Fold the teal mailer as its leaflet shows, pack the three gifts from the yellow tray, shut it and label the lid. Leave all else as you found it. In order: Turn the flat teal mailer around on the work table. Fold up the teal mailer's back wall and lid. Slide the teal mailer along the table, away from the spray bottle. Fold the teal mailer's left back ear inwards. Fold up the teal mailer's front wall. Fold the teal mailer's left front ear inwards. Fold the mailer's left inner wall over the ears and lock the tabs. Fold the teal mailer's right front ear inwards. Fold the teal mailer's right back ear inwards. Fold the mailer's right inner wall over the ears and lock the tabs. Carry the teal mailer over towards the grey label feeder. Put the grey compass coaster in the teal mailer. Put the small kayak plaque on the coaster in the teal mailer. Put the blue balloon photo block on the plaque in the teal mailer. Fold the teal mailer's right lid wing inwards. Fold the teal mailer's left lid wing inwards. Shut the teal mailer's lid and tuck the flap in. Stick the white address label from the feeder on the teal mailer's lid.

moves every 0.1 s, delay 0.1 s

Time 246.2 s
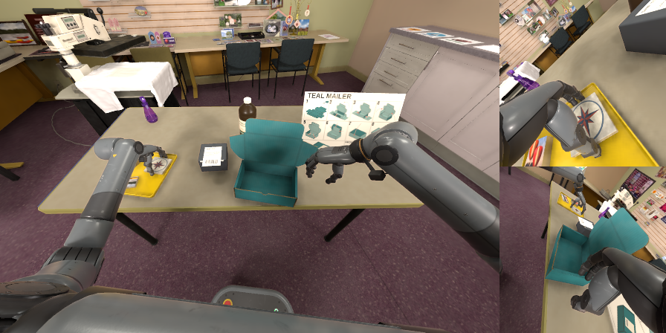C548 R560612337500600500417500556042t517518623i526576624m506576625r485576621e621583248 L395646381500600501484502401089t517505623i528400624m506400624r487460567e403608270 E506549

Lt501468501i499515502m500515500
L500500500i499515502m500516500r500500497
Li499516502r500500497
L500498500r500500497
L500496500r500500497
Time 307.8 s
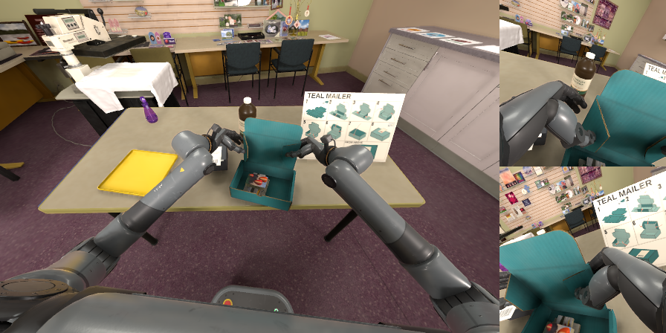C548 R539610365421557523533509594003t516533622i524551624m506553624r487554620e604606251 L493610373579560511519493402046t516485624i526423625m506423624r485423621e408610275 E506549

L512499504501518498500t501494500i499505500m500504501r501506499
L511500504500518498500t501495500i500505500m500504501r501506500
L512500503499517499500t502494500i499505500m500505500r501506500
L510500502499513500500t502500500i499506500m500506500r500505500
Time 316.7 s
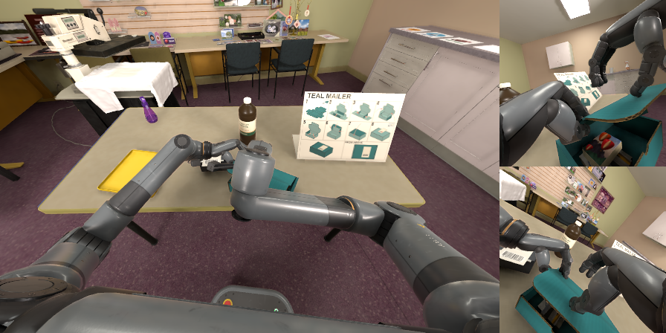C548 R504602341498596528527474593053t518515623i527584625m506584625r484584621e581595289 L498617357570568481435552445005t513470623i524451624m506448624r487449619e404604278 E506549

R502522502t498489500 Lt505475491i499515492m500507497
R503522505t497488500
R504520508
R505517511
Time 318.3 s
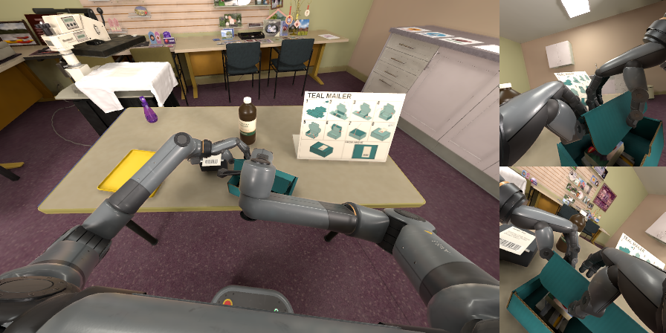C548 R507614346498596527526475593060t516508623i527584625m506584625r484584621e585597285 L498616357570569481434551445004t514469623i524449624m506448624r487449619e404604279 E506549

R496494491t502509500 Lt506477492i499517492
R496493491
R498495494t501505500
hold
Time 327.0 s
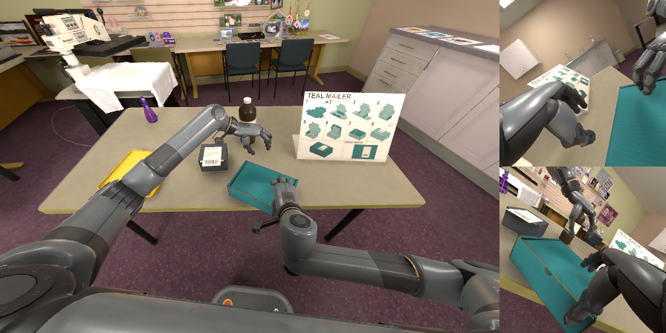C548 R524630327495592539510461592092t517493623i528600625m506601624r483601621e609597258 L510617373537593496409535479046t517484624i526423625m506422624r485422621e420592303 E506549

R511502512501495500500 L488497500498486502500
R511500514500494500500 L489498499498486502500
R511500515500494500500t499501501 L489498499498486501500
R511500515500493500500t499502501 L489498499498485501500
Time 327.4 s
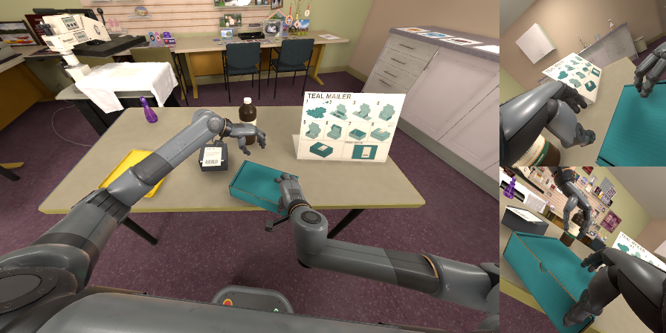C548 R529631332492591541502459591093t517491623i528600625m506601624r483601621e614591255 L505616373535594501415532459046t517484624i526423625m506422624r485422621e413593298 E506549

R510500515500493500500e510481501 L489498500498485502500
R509500515500493500500t499503501 L489498499498486502500
R509500516500493500500 L489498500498486501500
R508499516501493500500t500503501 L489498500498485501500
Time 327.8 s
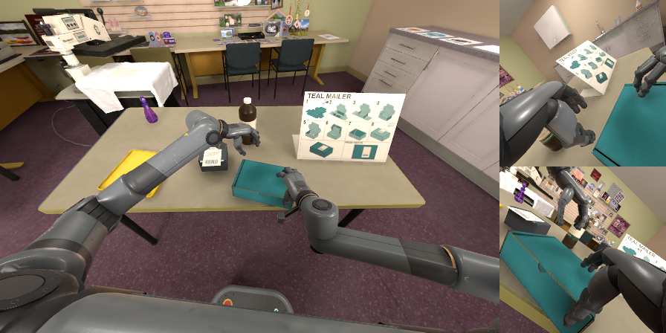C548 R533631339488591539492460591093t517492623i528600625m506601624r483601621e619584255 L500615373532595506425529440046t517484624i526423625m506422624r485422621e408595293 E506549

R507497513500493500500 L489497499498485502500
R504487502498495500500t500503501 L489498499498486502500
R503477494495496499500 L489498500498486501500
R506472497492493497500t500501500 L489498499498485501500
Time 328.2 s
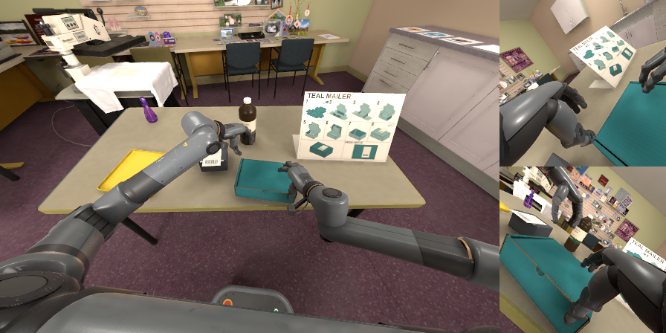C548 R535628341485592536484462591090t517494624i528600625m506601624r483601621e621577255 L495614373528596510440525424046t517484624i526423625m506422624r485422621e406597289 E506549

R509473503490489496500t500499500 L489497499498485502500
R511482505491486496500 L489498500497486502500
R512490505494484496500 L489498500497486502500
R513496505496483496500t500499500 L489497499498486502500
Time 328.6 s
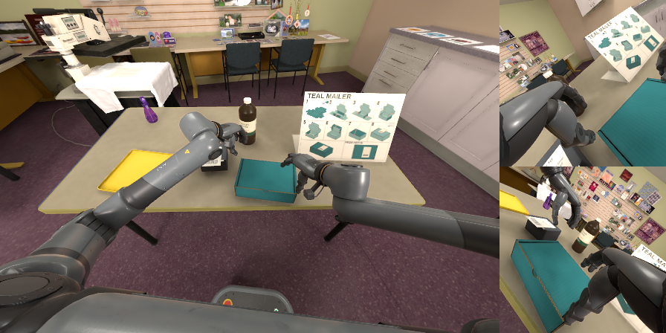C548 R539618342485597521465475590091t517494624i528600625m506601624r483601621e625560256 L490613373523597512458520411046t517484624i526423625m506422624r485422621e407600287 E506549

R512499504497483496500 L490497499498486502500
R512500503497483496500 L489498500498485502500
R512501504497483497500 L489498500498485502500
R512500504497483497500 L490498499498486502500
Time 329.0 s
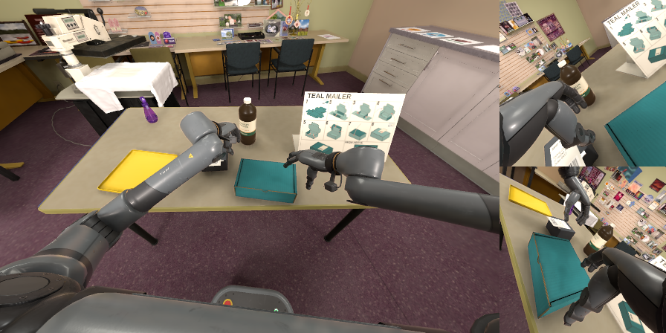C548 R545618344486598513441482579091t517493624i528600625m506601624r483601621e625548257 L485612373517598513479517404046t517484624i526423625m506422624r485422621e409601287 E506549

R513500504497484496500e492474512 L490498500498487501500
R513500503497484495500e492478512 L490498500498486501500
R511500503497483495500e494489511 L489497500498486502500
R510500503497482496500e495498512 L489497500498486502500
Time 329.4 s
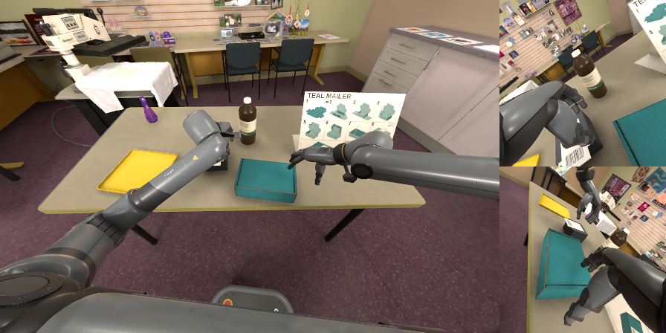C548 R551618345490599506423489563091t517493624i528600625m506601624r483601621e622538261 L480611373512598514500514401046t517484624i526423625m506422624r485422621e411602288 E506549

R510500503497482497500 L490498499497486502500
R511500503496483496500 L490498499497485502500
R511501503496482496500 L489498500498485502500
R511501503497482496500 L489498500498486502500
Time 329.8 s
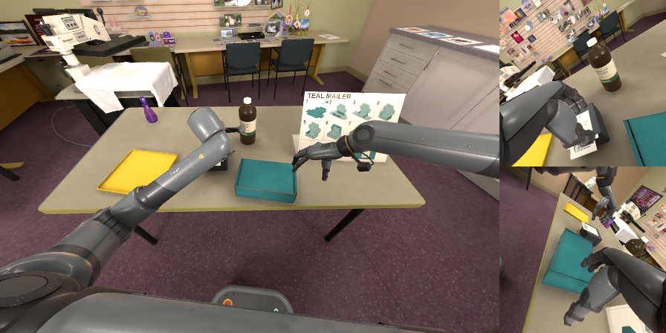C548 R555618346495600499408496540091t517493624i528600625m506601624r483601621e620539266 L475610373507599512521510403046t517484624i526423625m506422624r485422621e414602290 E506549

R510500503498484497500 L490498500498487502500
R506500502498490498500 L494498500499492501500
R502500500499497499500
hold
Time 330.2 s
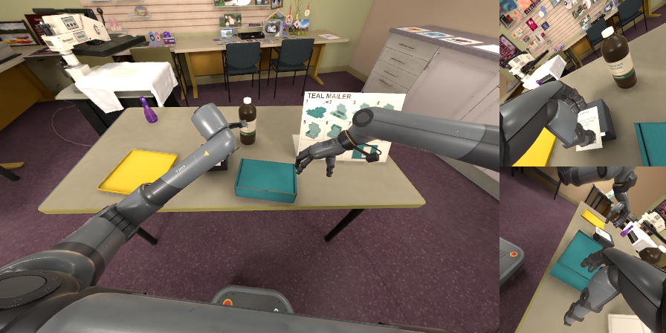C548 R559618347499600495402500522091t517493624i528600625m506601624r483601621e618542271 L472609373503599511536509407046t517484624i526423625m506422624r485422621e417602292 E506549

hold
hold
L500500500t500503500i500496501m500505498r500501499
Lt500511501i501487502m500520488r501514494
Lt500521500i502481501m500532469r502533476
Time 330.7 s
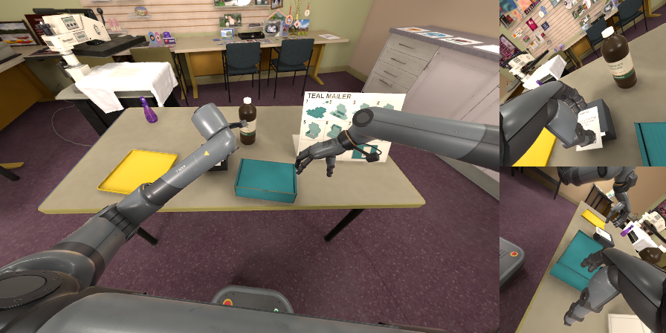C548 R559618347499600495402500522091t517493624i528600625m506601624r483601621e618541271 L472609373503599511536509407046t517485624i526422625m506423624r485422621e417602292 E506549

Lt501521499i502477498m500527459r502535458
Lt501519497m500515467r501522454
Lm500502482r500507469
Lm500501491r500500488
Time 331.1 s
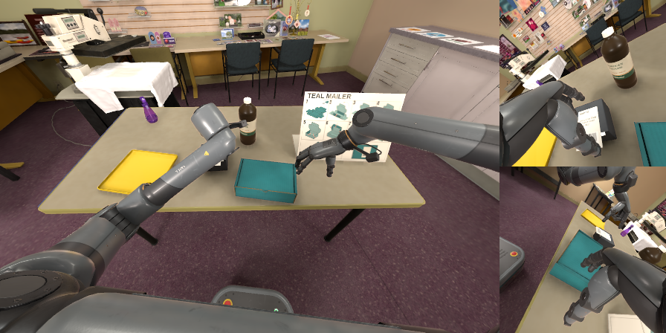C548 R559618347499600495402500522091t517493624i528600625m506601624r483601621e618541271 L472609373503599511535509407064t517507623i529397625m506455584r487459581e417602292 E506549

Lr500500496
Lr500500498
Rt500504500i500496500m500495500r500496500 L499501498501499500500t500489502i500504501
Rt500510500i499491500m500489500r501491500 L497504495506497500500t499483502i499510501
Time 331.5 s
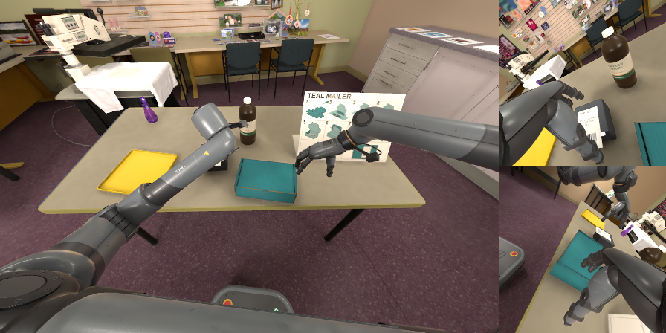C548 R559618347499600495402500522091t517493624i528600625m506601624r483601621e618541271 L472609373503599511535509407071t517513622i529395624m506456575r487460568e417602292 E506549

Rt500511500i499489500m500487501r501489500 L495506492510496499500t499483502i499511501
Rt500510499i499490499m500487500r501489500 L495507490511496499500t500488500i499512500
Rt500510499i499490499m500488500r501489500 L494508490511496499500t500489500i499511500e486506482
Rt500511500i499489500m500488500r501488500 L495508490511497499500t500488500i499511500
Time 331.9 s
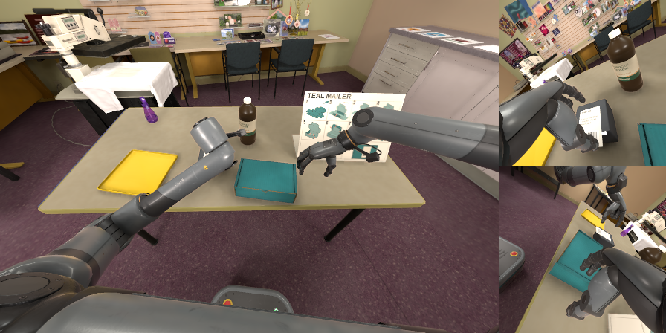C548 R559618347499600495402500522068t517504624i527589625m506588625r484590621e618541271 L470611370503597523540520411047t517495624i528407625m506456575r487460567e413605286 E506549

Rt500512500i499487500m500488500r501488500 L495507490511497499500t500485500i499511500
Rt500511500i499488500m500493500r501488500 L495507490511496499500i499511500
Rt500509500i500495500m500495500r500495500 L495508490511496500500i499511500
Rt500502500i500496500m500497500r500496500 L495508490511496500500t500500499i500505499m500500499
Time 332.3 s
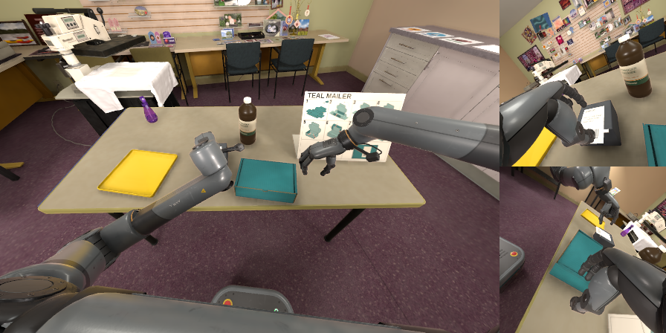C548 R559618347499600495402500522041t517517624i526574625m506574625r485575621e618541271 L468614366503592540546534418025t517481624i526421625m506456575r487460567e408608277 E506549

Rt500502500 L495508491511496499500t500504500i500502500
L495508491511496499500t500499500i500503500
Rt500499500 L495508491511496499500t500492499i499509499m500500499r500500499
Rt500502500i500499500m500499500 L495508490511496499500t500499500i500501500m500500501r500500499
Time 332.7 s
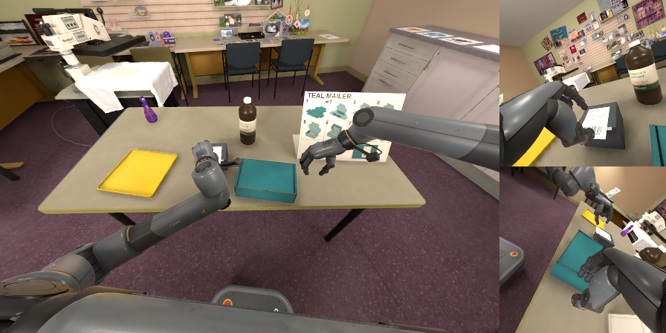C548 R559618347499600495402500522034t517521624i526571625m506571625r485572621e618541271 L465617363501584555551547428023t517481624i526427625m506456574r487460567e405610269 E506549

Rt500507499i500496500m500498500 L495508491511496499500t500497499i500504499
Rt500501500i500501500m500499500 L496509491511497499500t500502500i500498500m500500501r500500501e495500488
Ri500501500m500501500 L495508491511497499500i500499500r500500501e495499490
Rt500497500m500501500 L495508491511496499500e497501490
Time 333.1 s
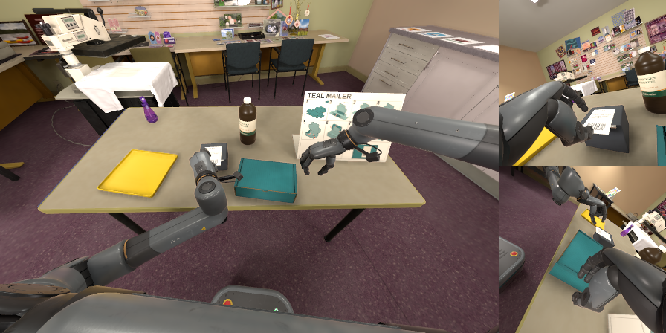C548 R559618347499600495402500522028t517525623i525569625m506570625r485572621e618541271 L463620359499573568555557439016t517476623i525432624m506456575r487460566e403611263 E506549

Rt500499500i500501500 L495508490511496499500
L496508490511496500500
L496507492509497500500
L498504496505499499500
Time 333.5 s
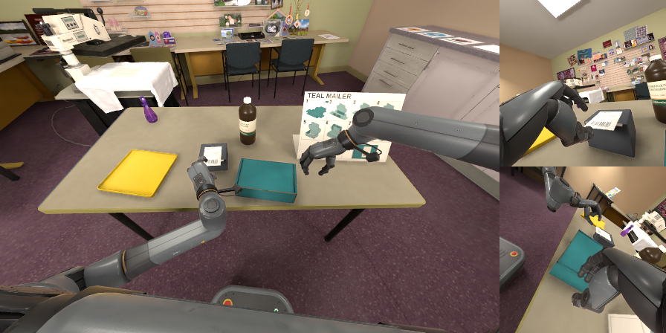C548 R559618347499600495402500522032t517522623i526571625m506571625r485572621e618541271 L461623355496561579559565453018t517477623i526430625m506456575r487460567e402612259 E506549

hold
hold
L500508503
L501516507
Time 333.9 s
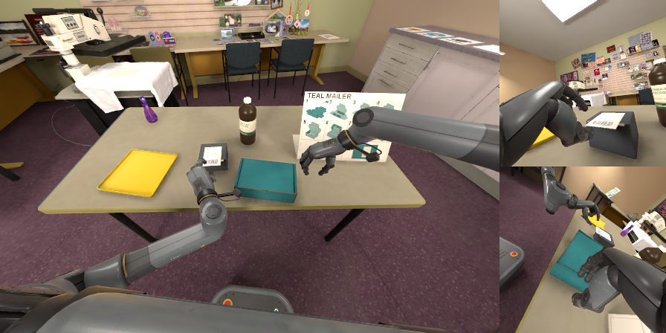C548 R559618347499600495402500522032t517523623i526571625m506571625r485572621e618541271 L460624354495557582560567457018t517477623i526430625m506456575r487460567e402612257 E506549

L500515511
L499510515
L499505519
L499501520
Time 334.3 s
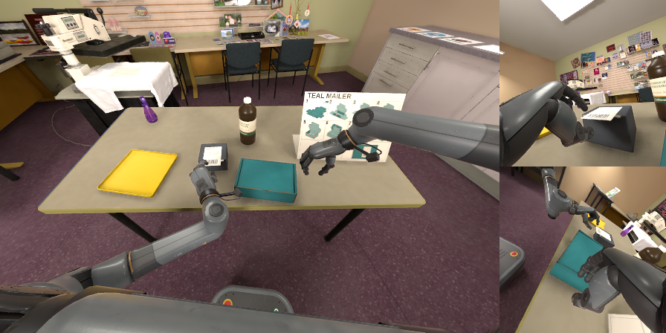C548 R559618347499600495402500522032t517523623i526571625m506571625r485572621e618541271 L461630358495557582560567457018t517477623i526430625m506456575r487460567e404613259 E506549

L499500520e503498514
L499500518
L499499512
hold
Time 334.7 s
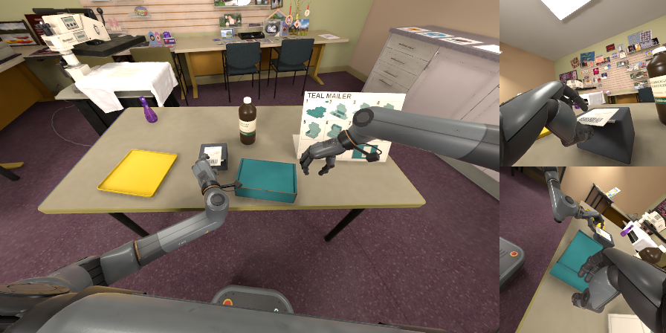C548 R559618347499600495402500522032t517523623i526571625m506571625r485572621e618541271 L460630367495557582560567457018t517477623i526430625m506456575r487460567e406612265 E506549

hold
hold
hold
hold
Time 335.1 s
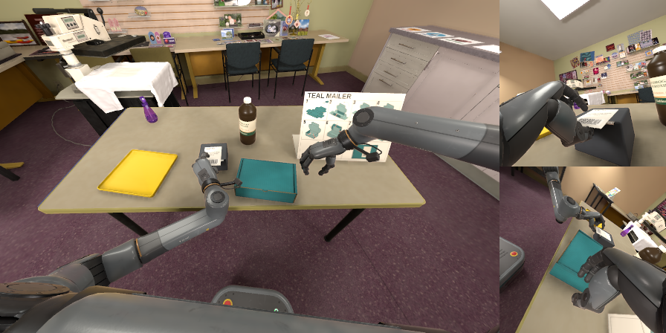C548 R559618347499600495402500522032t517523623i526571625m506571625r485572621e618541271 L460630368495557582560567456018t517477623i526430625m506456575r487460567e407612266 E506549

L500500499t500496500i500504500
hold
L500500499
L500500499t500497500i500504500
L500500498t500497500i500504500
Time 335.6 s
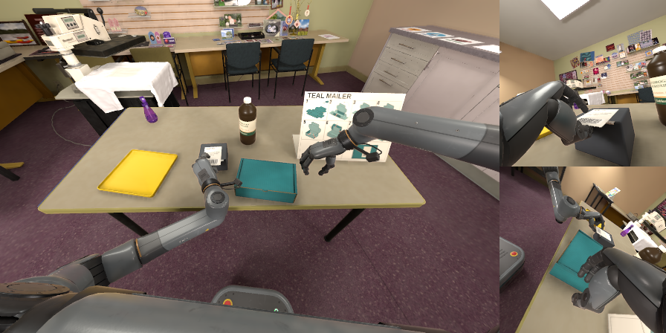C548 R559618347499600495402500522032t517523623i526571625m506571625r485572621e618541271 L460630368495557582560567456012t517474623i525434625m506456575r487460567e407612265 E506549

hold
Lt500497500i500504500
L500500499t500497500i500504500
L500500498i500504500
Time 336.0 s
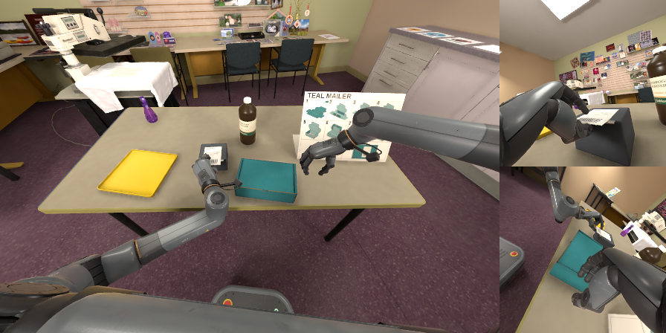C548 R559618347499600495402500522032t517523623i526571625m506571625r485572621e618541271 L460630368495557582560567456008t517471623i525438625m506456575r487460567e406612265 E506549

Lt500497500i500504500
Lt500497500i500504500
Lt500497500i500504500
Lt500497500i500504500
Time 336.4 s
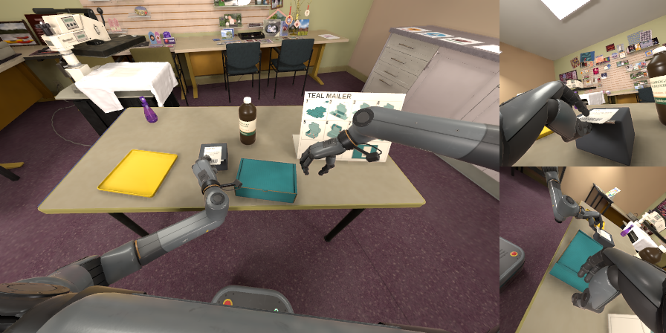C548 R559618347499600495402500522032t517523623i526571625m506571625r485572621e618541271 L460630367495557582560567456002t517468623i524442625m506456575r487460567e406613265 E506549

Lt500497500i500505500
Lt500497500i500505500
Lt500497500
Li500501500
